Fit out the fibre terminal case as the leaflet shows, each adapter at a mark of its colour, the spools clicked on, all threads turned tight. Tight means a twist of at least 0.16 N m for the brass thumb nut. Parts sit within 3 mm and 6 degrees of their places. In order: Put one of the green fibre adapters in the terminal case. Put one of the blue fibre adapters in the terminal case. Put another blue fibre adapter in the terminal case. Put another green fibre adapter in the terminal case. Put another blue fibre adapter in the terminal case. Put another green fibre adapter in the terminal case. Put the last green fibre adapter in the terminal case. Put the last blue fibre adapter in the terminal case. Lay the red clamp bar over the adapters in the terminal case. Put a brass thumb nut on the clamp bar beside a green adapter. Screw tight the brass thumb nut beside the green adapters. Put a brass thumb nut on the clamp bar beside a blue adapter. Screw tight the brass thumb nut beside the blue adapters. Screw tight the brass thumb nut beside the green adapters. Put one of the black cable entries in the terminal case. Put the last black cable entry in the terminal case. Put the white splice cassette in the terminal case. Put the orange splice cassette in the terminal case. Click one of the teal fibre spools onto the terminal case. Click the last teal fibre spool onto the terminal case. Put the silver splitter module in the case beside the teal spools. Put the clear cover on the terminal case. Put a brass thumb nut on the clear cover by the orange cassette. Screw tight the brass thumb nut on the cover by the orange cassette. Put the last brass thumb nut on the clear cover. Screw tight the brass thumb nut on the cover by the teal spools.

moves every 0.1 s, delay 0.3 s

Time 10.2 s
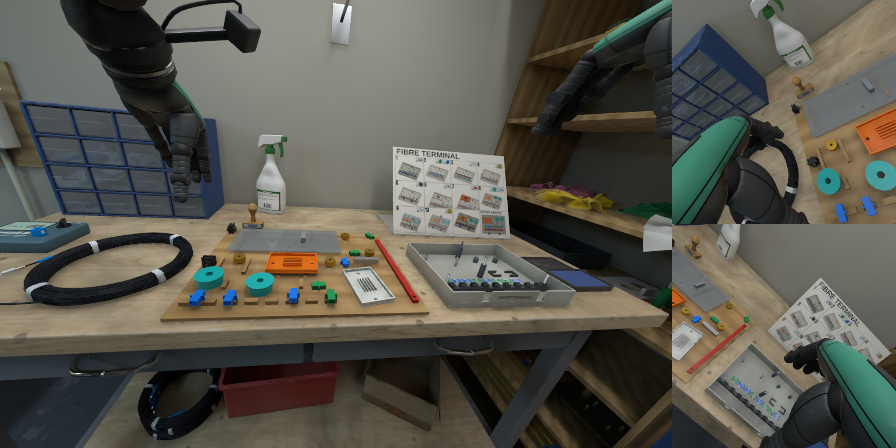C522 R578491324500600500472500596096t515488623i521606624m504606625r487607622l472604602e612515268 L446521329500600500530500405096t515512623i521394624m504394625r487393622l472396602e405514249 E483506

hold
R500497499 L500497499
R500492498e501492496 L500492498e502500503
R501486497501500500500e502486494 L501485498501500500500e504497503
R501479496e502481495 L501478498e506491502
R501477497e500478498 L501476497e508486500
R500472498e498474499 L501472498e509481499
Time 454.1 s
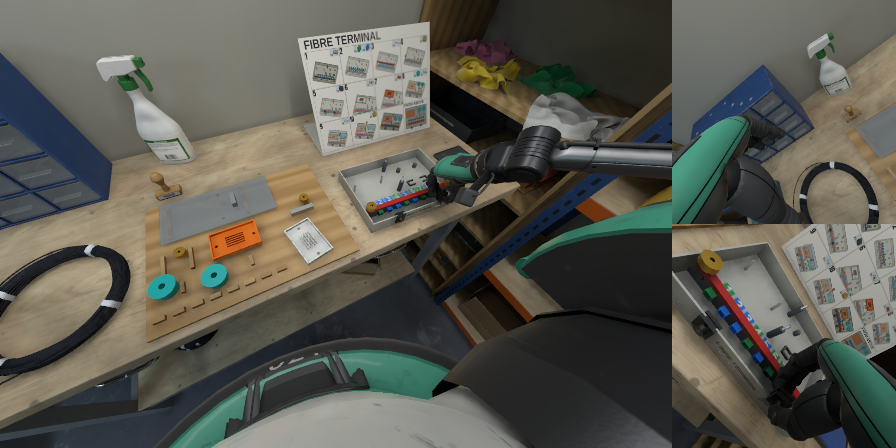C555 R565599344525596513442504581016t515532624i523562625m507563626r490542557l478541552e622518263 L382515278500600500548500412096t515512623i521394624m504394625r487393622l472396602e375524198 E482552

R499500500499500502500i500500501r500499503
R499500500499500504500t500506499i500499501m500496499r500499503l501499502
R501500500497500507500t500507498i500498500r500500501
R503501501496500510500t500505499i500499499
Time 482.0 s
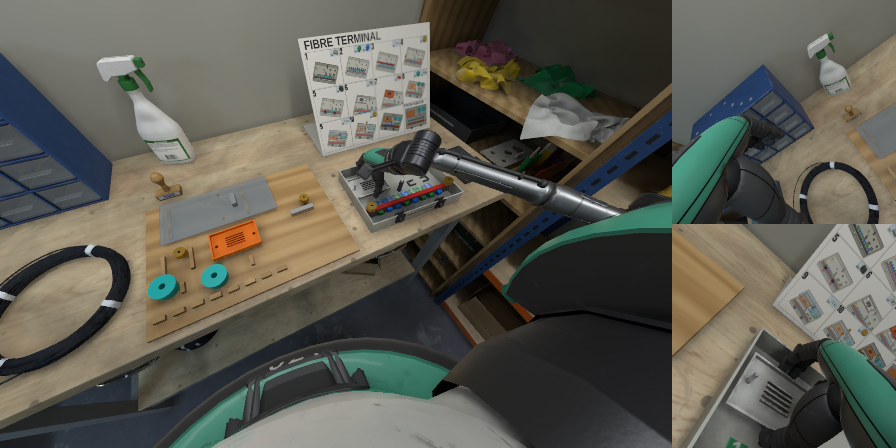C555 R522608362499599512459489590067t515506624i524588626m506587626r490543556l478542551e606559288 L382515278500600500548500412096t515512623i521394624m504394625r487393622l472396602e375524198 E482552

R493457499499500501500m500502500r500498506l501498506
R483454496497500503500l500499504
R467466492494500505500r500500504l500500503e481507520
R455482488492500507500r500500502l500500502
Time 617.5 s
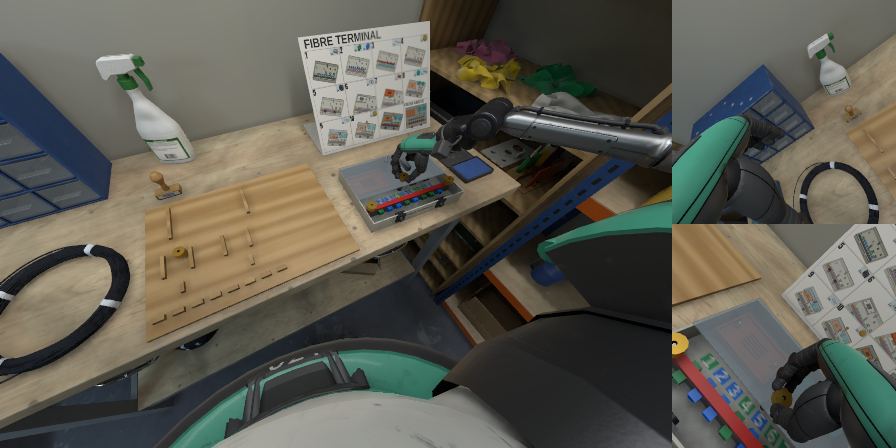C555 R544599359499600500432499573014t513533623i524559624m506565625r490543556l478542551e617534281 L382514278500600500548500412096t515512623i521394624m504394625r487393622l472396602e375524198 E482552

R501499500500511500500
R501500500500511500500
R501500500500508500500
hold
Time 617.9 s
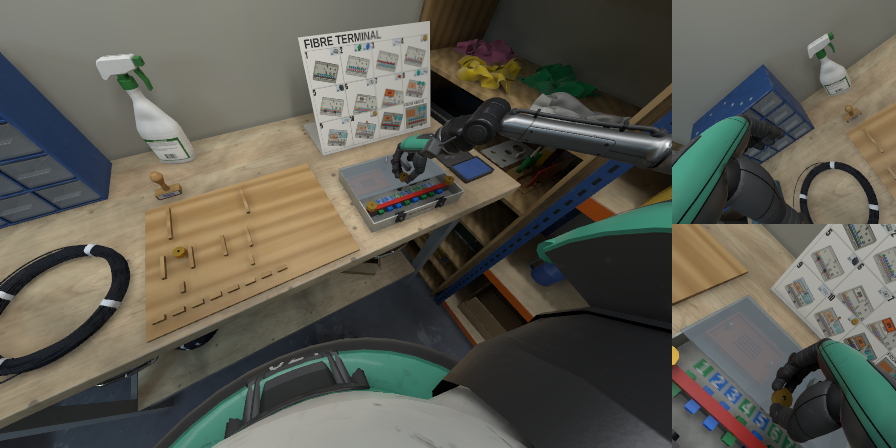C555 R543599359500600500443500582014t514533623i524559624m506565625r490543556l478542551e617534281 L382514278500600500548500412096t515512623i521394624m504394625r487393622l472396602e375524198 E482552

hold
hold
R501500500499505499500
R501500500499510499500t508528488i498492497m499480490
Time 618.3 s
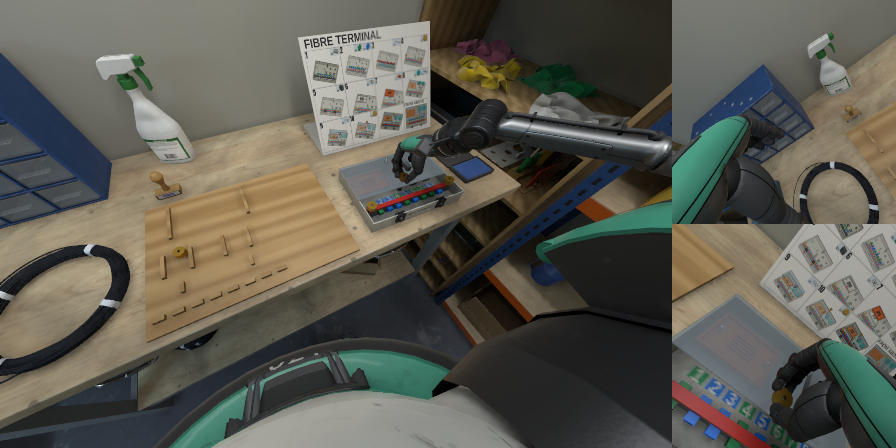C555 R543599359499600501451499587014t514533623i523559624m506565625r490543556l478542551e617534281 L382514278500600500548500412096t515512623i521394624m504394625r487393622l472396602e375524198 E482552

R501500500499513500500
R502500500500513500500
hold
R502500500t510529487m500479490
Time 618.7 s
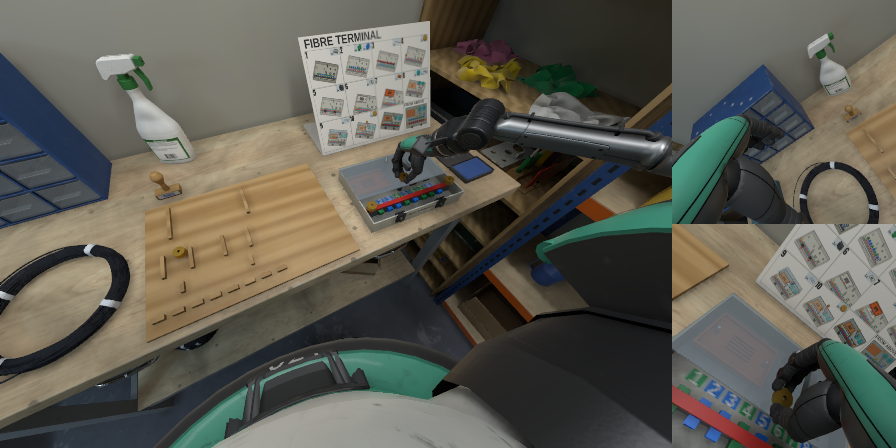C555 R543599359500600500457500590014t514533623i523559624m506566625r490543556l478542551e617534281 L382514278500600500548500412096t515512623i521394624m504394625r487393622l472396602e375524198 E482552

hold
hold
Rt508523491i499493497m499483492
Rt503508498i500498499m499494498
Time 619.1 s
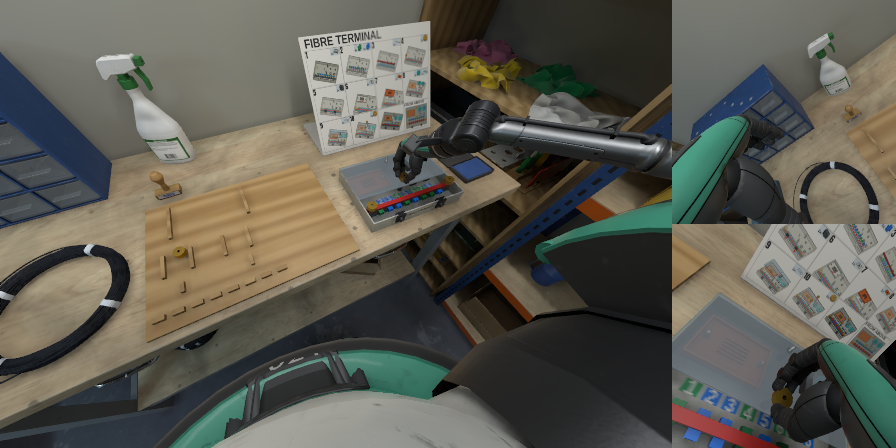C555 R543599359499600501466499594014t513533623i523559624m505566625r490543556l478542551e617534282 L382514278500600500548500412096t515512623i521394624m504394625r487393622l472396602e375524198 E482552

Rt500499500i500501500m499500500
Rt500499500i499502500m500501500
R501500500499501500500t500498500i499502500m500501500
Rt501498500i499502500m500502500
Rt501493500i500505500m500505499r500499501l500499501
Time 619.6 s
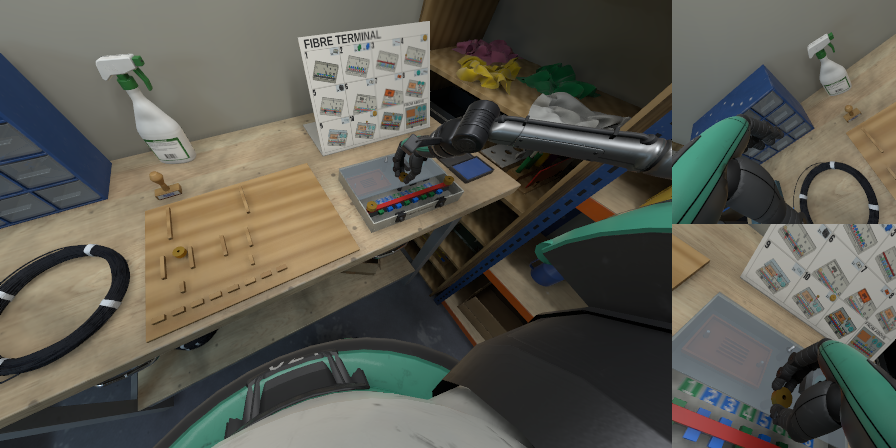C555 R543599359500600501467499594016t513532624i524560624m506567626r490543556l478542551e617534282 L382514278500600500548500412096t515512623i521394624m504394625r487393622l472396602e375524198 E482552

Rt501492501i500509501m500506500r500497503l501498503
Rt501494501i500510501m500503500r500498506l501498505
Ri500505501m500499500
Rt501499500i501500500r500500503
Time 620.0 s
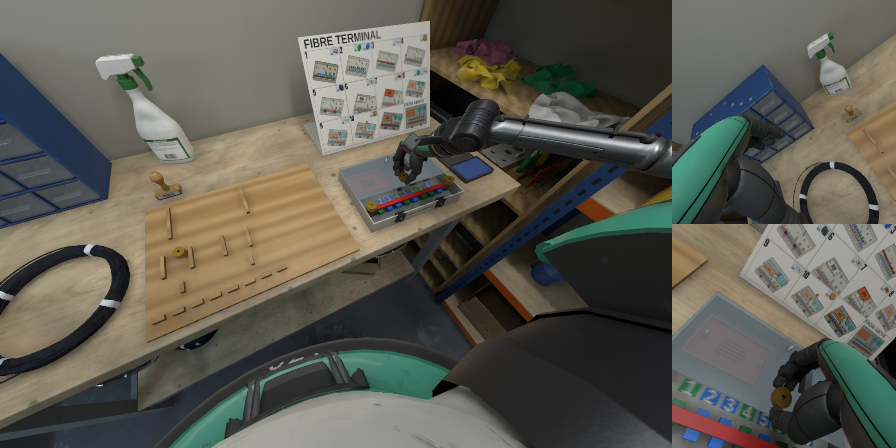C555 R543599359500600500467500595021t513530624i523563624m506569626r490543556l478542551e617534282 L382514278500600500548500412096t515512623i521394624m504394625r487393622l472396602e375524198 E482552

R500499500r500500502l500500502
R501499500500497500500r500500502
R501499500500483500500r500500502l500500502
R501499499500469500500r500500502l500500502
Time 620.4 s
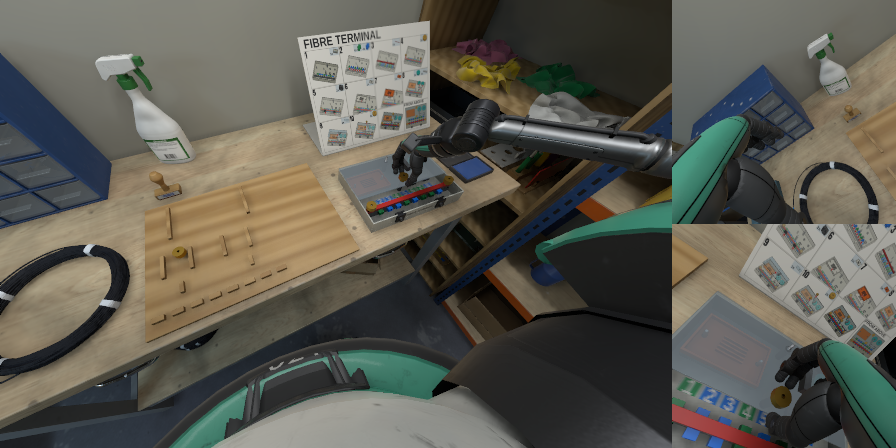C555 R543599359500600500468500595034t514523624i523573625m506572625r490540561l479539556e616534282 L382514278500600500548500412096t515512623i521394624m504394625r487393622l472396602e375524198 E482552

R502499500501461500500r500500502
R502500501501460500500r500500502l500500502
R501500502501458501500
R501500502501456501500
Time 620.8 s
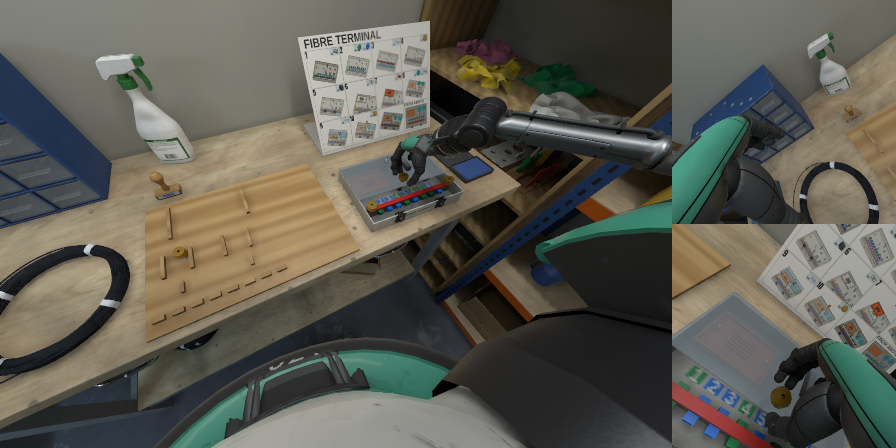C555 R544598359500600499447501585033t515523624i524571625m506572625r490540564l479539558e617534281 L382514278500600500548500412096t515512623i521394624m504394625r487393622l472396602e375524198 E482552

R500499501501462501500
R499500500500478501500
R500500500
hold
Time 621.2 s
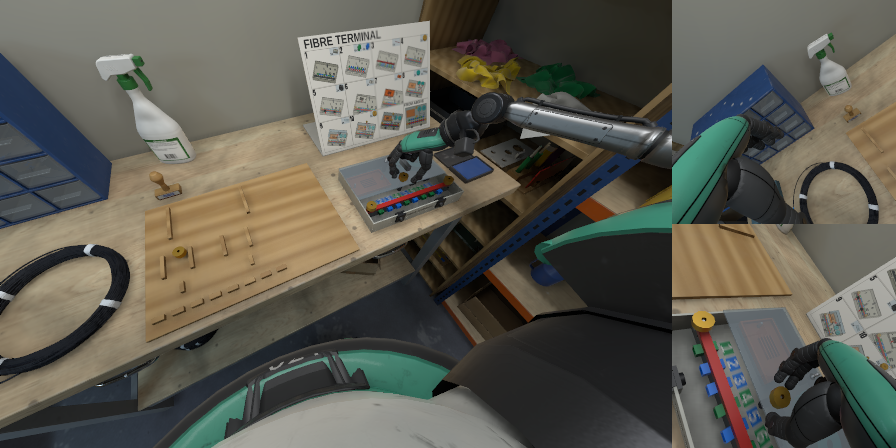C555 R544599359500600500408500540033t515523624i524571625m506572625r490540566l478539560e615536284 L382514278500600500548500412096t515512623i521394624m504394625r487393622l472396602e375524198 E482552

hold
hold
R501500500500499500500t500501500i499499500m500498500
R501500501500497500500t501505499i499498500m500497499l501500499
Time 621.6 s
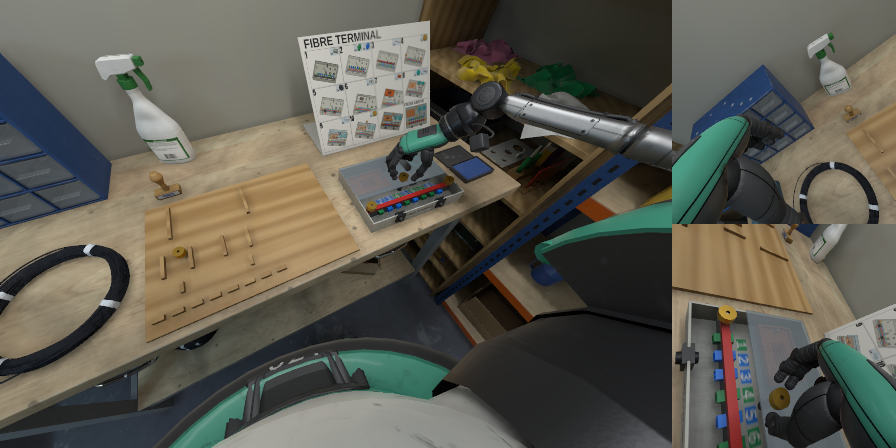C555 R544599359499600500402499521033t515523624i524571625m506572625r490540566l478539560e613538287 L382514278500600500548500412096t515512623i521394624m504394625r487393622l472396602e375524198 E482552

Rt500502500i500499500m500498500l501500500
Rt500506500i500494500m500494500
Rt500509500i500489500m500490500
Rt501513497i499493499m500494498r500500499l500500499
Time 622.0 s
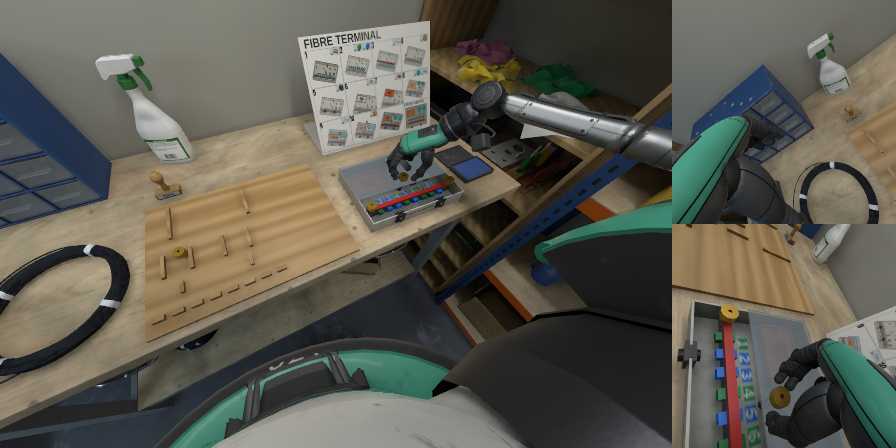C555 R544599359499600500402499519029t515525624i523570625m506569625r490540566l479539560e613538287 L382514278500600500548500412096t515512623i521394624m504394625r487393622l472396602e375524198 E482552

Rt503525490i498489496m500488494r500500497l500500497
Rt505534483i497485493m499484491
Rt503526489i498489496m499487494r500500497l501500497
Rt502522491i499488496r500500497l501500497
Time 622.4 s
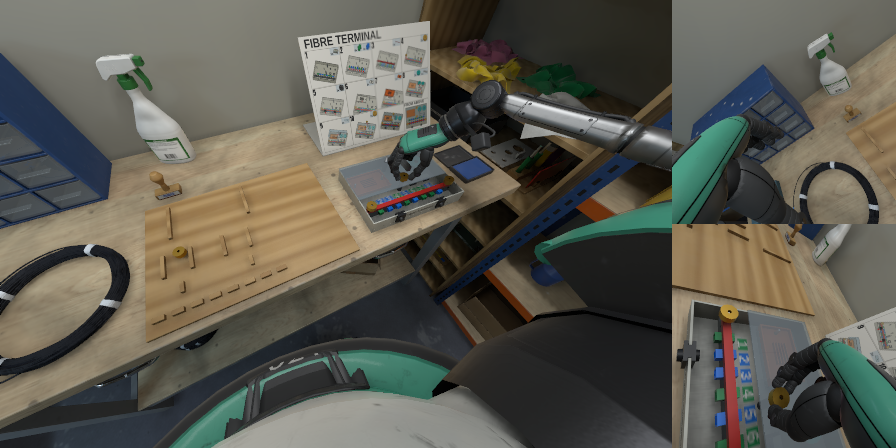C555 R544599359499600500402499519018t515531624i524563626m506565626r490540566l479539560e613538288 L382514278500600500548500412096t515512623i521394624m504394625r487393622l472396602e375524198 E482552

Rt502525489i499486495m500485494
Rt502525490i498487496r500500497l500500498
R499499500500505500500t502522491i498489496m501487495r500500497l500500498
R499499499500510500500l500500498
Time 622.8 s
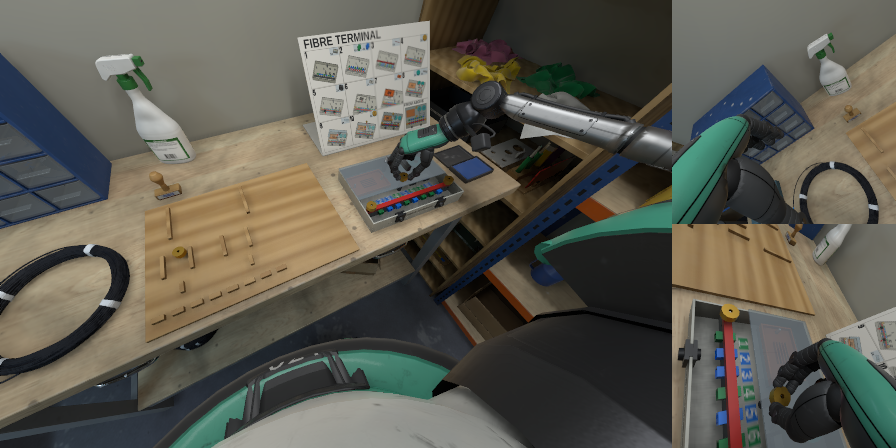C555 R544599359499600500402499519015t515534623i523563624m505565624r490540562l479539556e613538288 L382514278500600500548500412096t515512623i521394624m504394625r487393622l472396602e375524198 E482552

R500499499500513500500t502523491r500501498l500501498
R500500499500514500500
R499500499500514500500r499501499l500501499
R499499499500513500500t505523491i498490497r499501499l500501499
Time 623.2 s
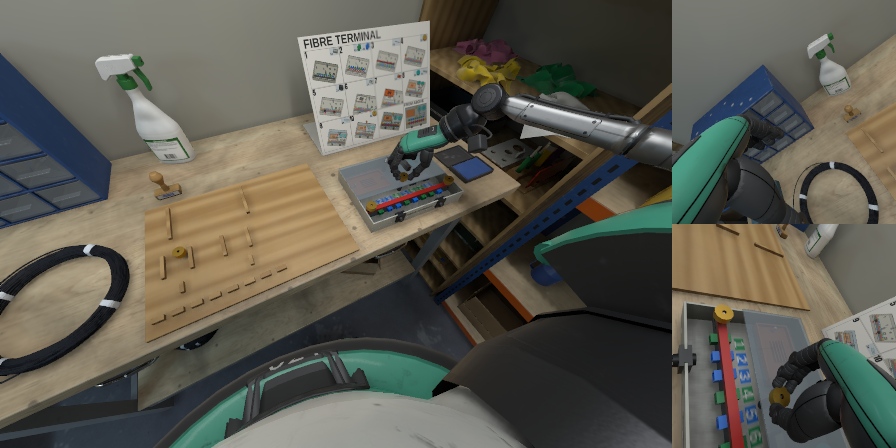C555 R544599359499600500404499528015t514533623i524562624m507565625r491540558l479539553e613538286 L382514278500600500548500412096t515512623i521394624m504394625r487393622l472396602e375524198 E482552

R499499500500513500500t506525490i498490497m499485494
R500499500500513500500t508529487i497488496m499483493r500501499l500501499
R500499500500513500500t510532485i497486495m499481492r500501499
R499499500500513500500t511534483i497486494m498480490
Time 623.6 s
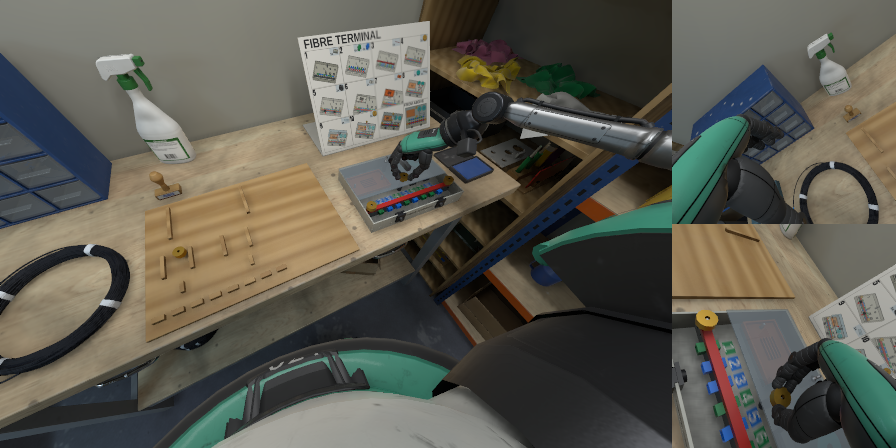C555 R544599359500600500410499544015t511533623i524561624m507565625r490541557l479541552e615536284 L382514278500600500548500412096t515512623i521394624m504394625r487393622l472396602e375524198 E482552

R500499500500514500500r500501499
R500499501500513500500t514533484i497487495m498481491
R500499501500508500500
Rt516531485i497488495
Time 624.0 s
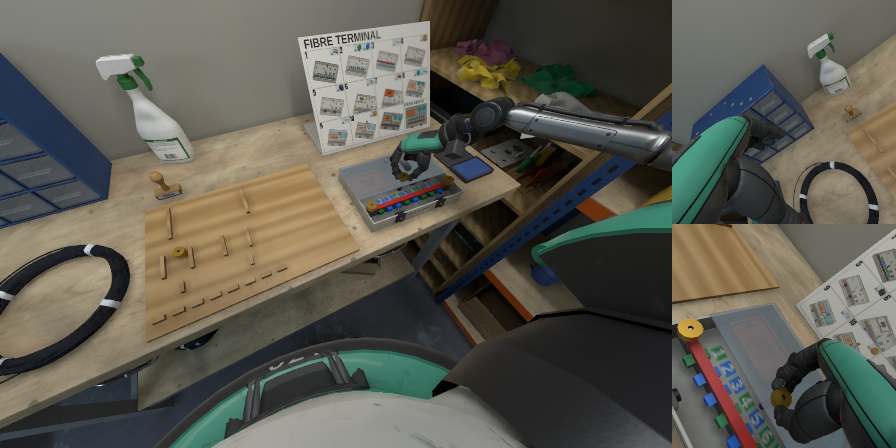C555 R544599359500600500421499561013t508534622i524560624m505565625r490542556l478542551e617534282 L382514278500600500548500412096t515512623i521394624m504394625r487393622l472396602e375524198 E482552

hold
Rt517530486i497489495m501483492
R500499501500502499500
R500499501500507499500t518529487i497489496m501483493
R500499501500511500500
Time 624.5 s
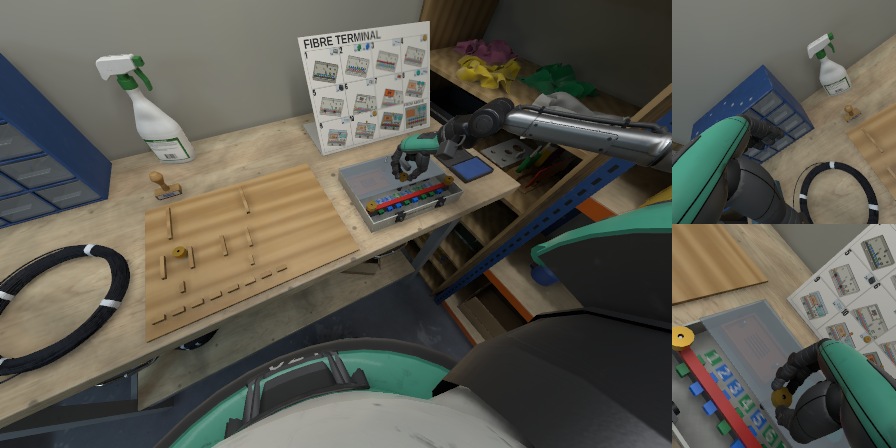C555 R544599359499600500427499568012t507534622i524559624m504564625r490543556l478542551e617534281 L382514278500600500548500412096t515512623i521394624m504394625r487393622l472396602e375524198 E482552

R500499501500509500500t519529487
Rm500483492
Rt520528487
hold
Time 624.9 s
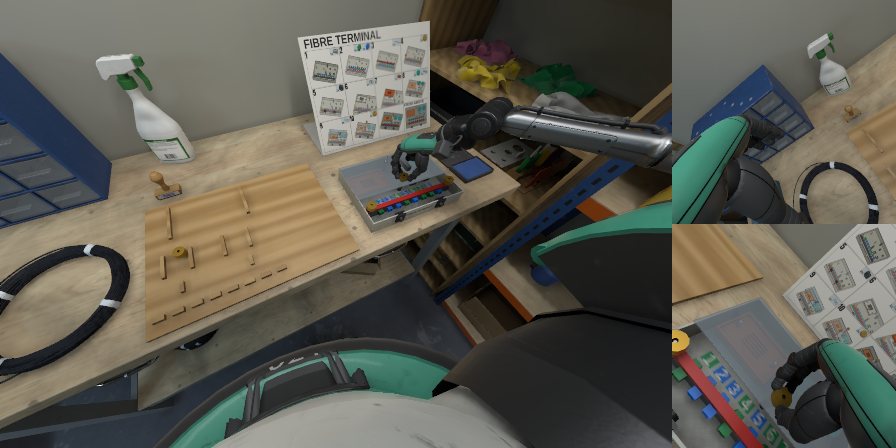C555 R544599359500600500432500574013t508534622i524560624m505565625r490543556l478542551e617534281 L382514278500600500548500412096t515512623i521394624m504394625r487393622l472396602e375524198 E482552

R500499501500502500500
R500500501500507500500t519527488i496489496m499484493
R499500500499511500500
R500500500499509500500t519528487
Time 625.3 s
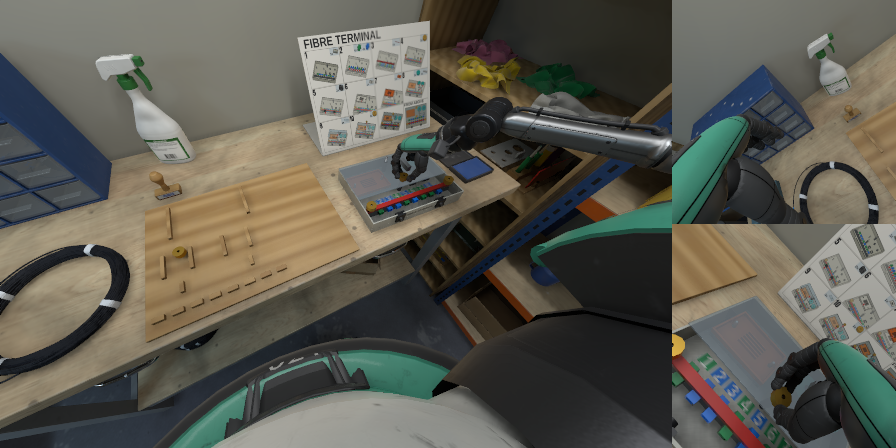C555 R544599359500600501434500576014t510534623i525560624m506565625r490543556l478542551e617534281 L382514278500600500548500412096t515512623i521394624m504394625r487393622l472396602e375524198 E482552

R501500501500505500500t513528487i497487495m500481492
Rt492512495i499490496m500484494
hold
Rt493507497m500489495
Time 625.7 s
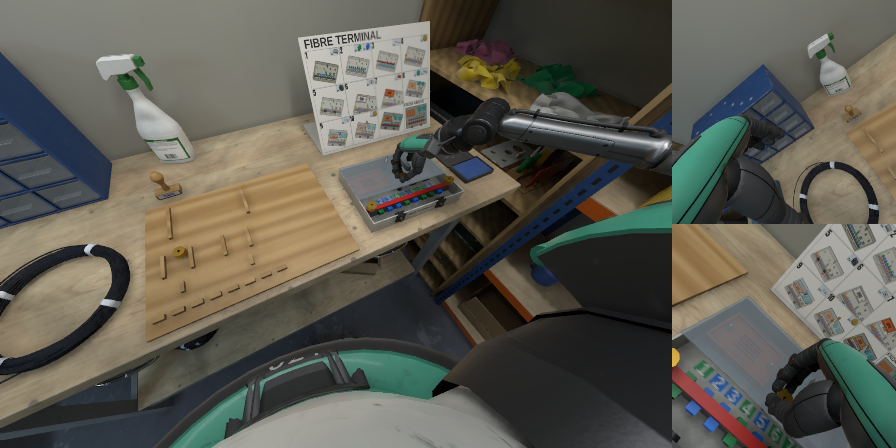C555 R543599359499600500442499582000t528549617i522557624m505563624r490543556l478542551e617534281 L382514278500600500548500412096t515512623i521394624m504394625r487393622l472396602e375524198 E482552

Rt494499501i500496499m500495497r500499502l500499501
Rt491483506i501506501m501505500r500498506l501498505
Rt489472507i501513502m501512501r500497507
Rt488469507i501513501m501513501r500499507l501499507
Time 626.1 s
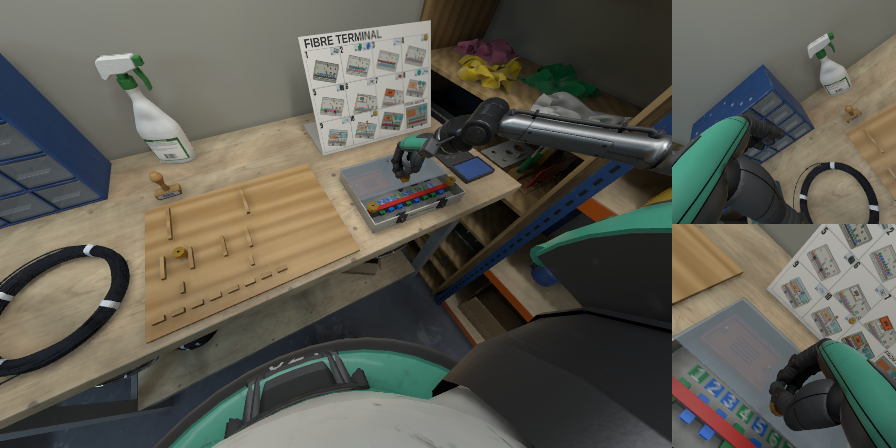C556 R543599359499600501444499583000t526552617i522557623m505558624r490543556l478542551e617534280 L382514278500600500548500412096t515512623i521394624m504394625r487393622l472396602e375524198 E482552

Rt486467506
Rt485469504i500503500m500503500r500501503
Rt491485500r500500502
Rt500502500
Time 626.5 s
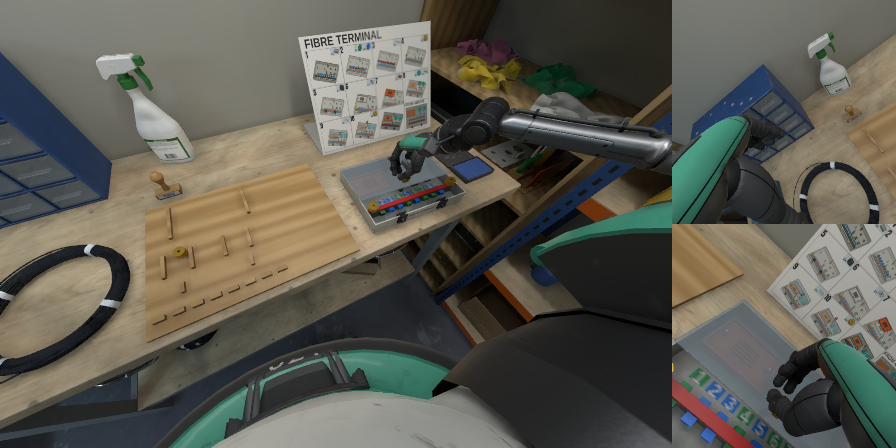C555 R543598359499600501444498583011t524541620i523568625m506568625r490540563l479539556e618534281 L382515278500600500548500412096t515512623i521394624m504394625r487393622l472396602e376524198 E482552

R500499500t504509500
R500498500500497499500
R501498500500483499500
R501500501500469500500
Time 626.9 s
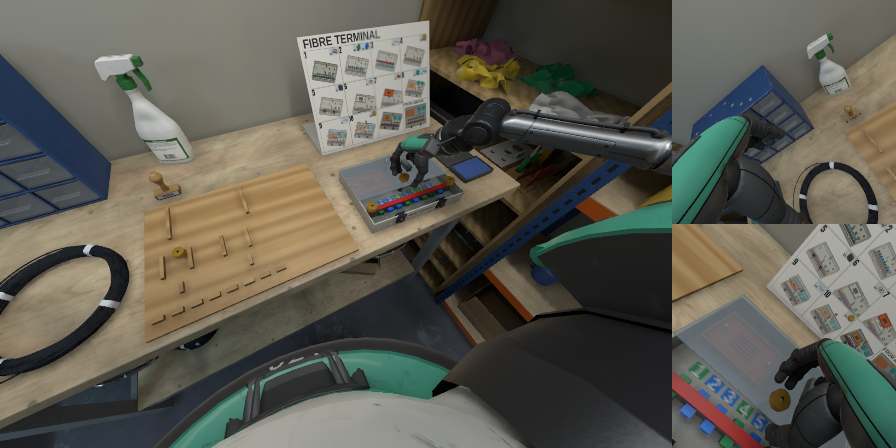C555 R544599359499600500444499583043t510513624i523571625m506571625r490540566l479540559e617534280 L382514278500600500548500412096t515512623i521394624m504394625r487393622l472396602e375524198 E482552

R502500502500461501500t501501500
R501501501501462501500
R500500501501475501500e494503511
R499500500500490500500
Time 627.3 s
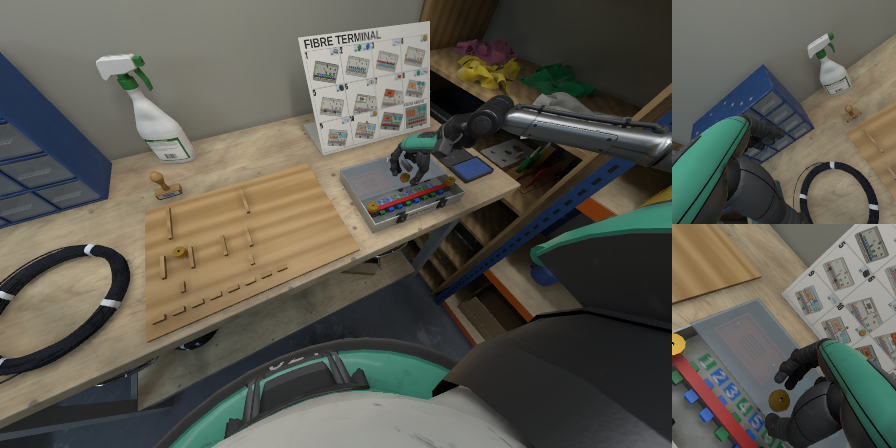C555 R544598359500600500427500568034t514522624i523571625m506571625r490540566l479540559e617534281 L382514278500600500548500412096t515512623i521394624m504394625r487393622l472396602e375524198 E482552

hold
hold
R502500498500499500500t500501500i500499500m500499500
R503500497500498500500t500506499i500497500m500498500r500500499
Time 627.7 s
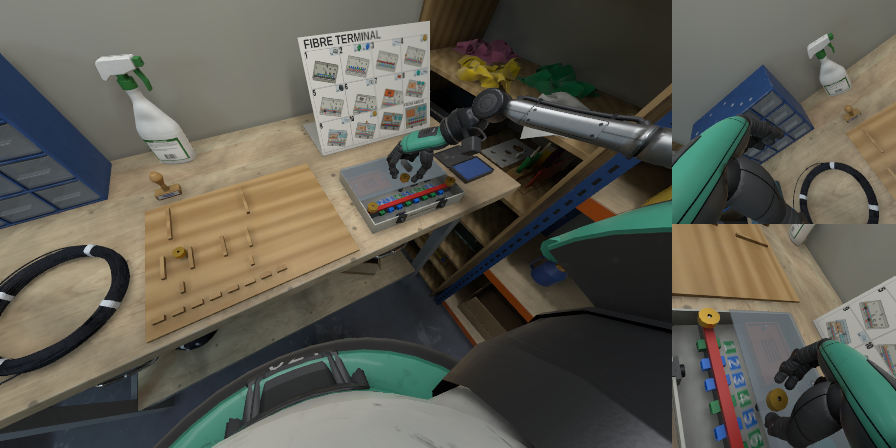C555 R544599359500600500407500537034t515522624i523571625m506571625r490540566l479540559e615536285 L382515278500600500548500412096t515512623i521394624m504394625r487393622l472396602e375524198 E482552

Rt500502500i500498500r499500500
Rt500506500i500494500m500494500
Rt500509500i500490500m500489500
Rt501512497i499494498m500495498r500500499l500500499
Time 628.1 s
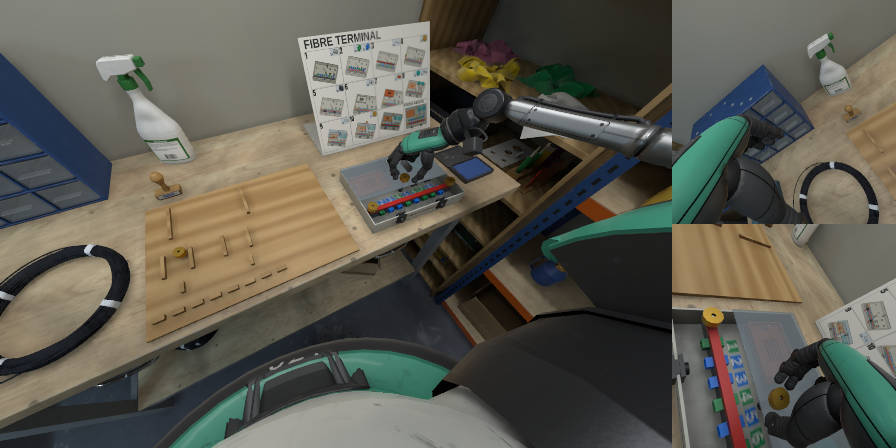C555 R545599358500600500407500536031t515524624i523570625m506570625r490540566l479540559e615536285 L382515278500600500548500412096t515512623i521394624m504394625r487393622l472396602e375524198 E482552

Rt503525491i498488496m499489495r501500497l500500497
Rt504535483i498484493m499484491
Rt503530486i498486494m499485493r500500497
R500499500t503531485i498484494m499482492r500500497l501501498
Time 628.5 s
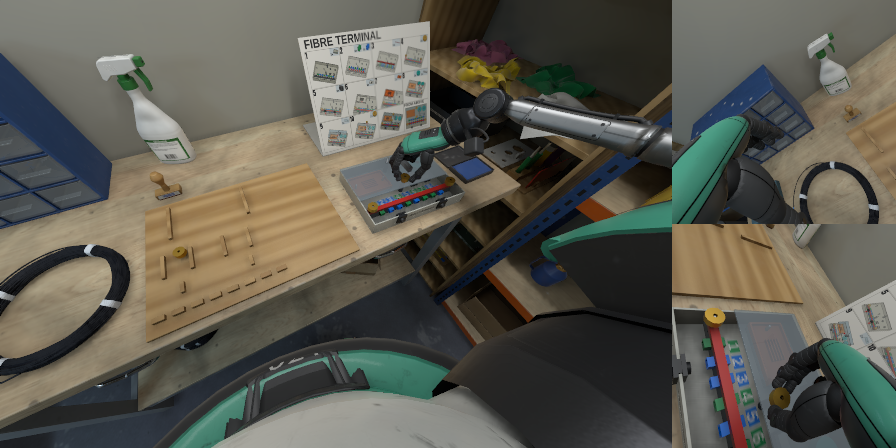C555 R545599358500600500406500535018t515530624i524563626m506565626r489540566l479540559e615536284 L382515278500600500548500412096t515512623i521394624m504394625r487393622l472396602e375524198 E482552

Rt503529487m499483493l501501498
Rt504531485m500482492r500500497l501501498
Rt504532484i497484494m500481492r500500497l500500498
R500499500500501500500t503526489i497488496m500485494l500500498
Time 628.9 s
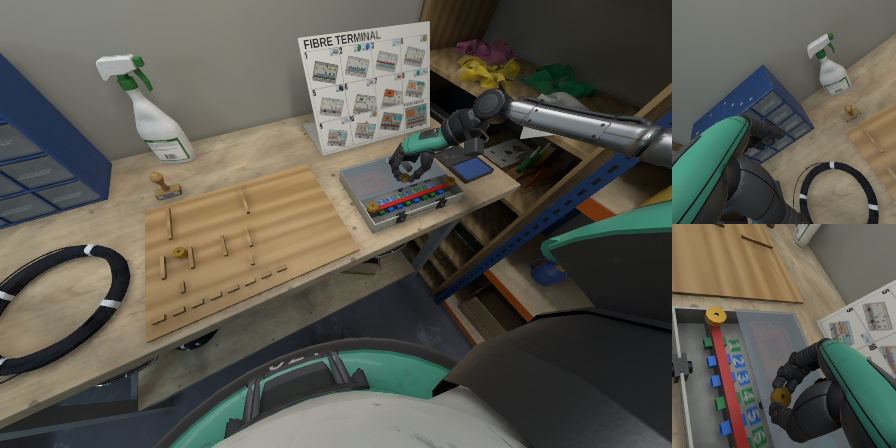C555 R545599358500600500406500535014t516534623i524562624m506565624r490540563l479540556e615536284 L382515278500600500548500412096t515512623i521394624m504394625r487393622l472396602e375524198 E482552

R500499500500505500500t502522491i498490497m499487495r500501497l500500498
R500499500500510500500l500501498
R500499500500513500500t502524490i498488496m499486494
R500500500500514500500t504527488i498487495m499484493r499501499
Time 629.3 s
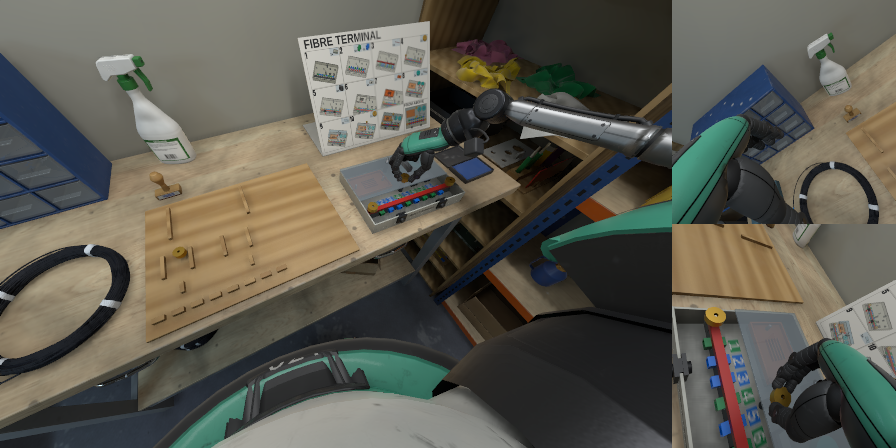C555 R545599358500600500406500535014t516534623i524561624m507565625r490540559l479541554e615536284 L382515278500600500548500412096t515512623i521394624m504394625r487393622l472396602e375524198 E482552

R500500500500514500500t505530486i497486495m499482492
R500499500500513500500t507532485r499502499
R500499500500513500500m498481491
R500500501500514500500t509531486
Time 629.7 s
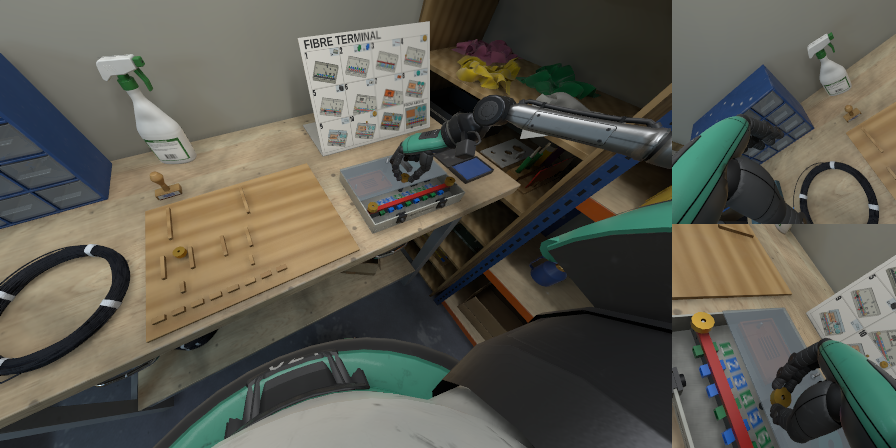C555 R545599358500600500414500550015t513533623i524560624m507565625r490541557l479541551e616534282 L382515278500600500548500412096t515512623i521394624m504394625r487393622l472396602e375524198 E482552

R501500501500514500500
R501499501500513500500t511530487i498489496m499482492
R501500501500513499500t512529487m499482492
R501500501500513499500t513528488i498490496
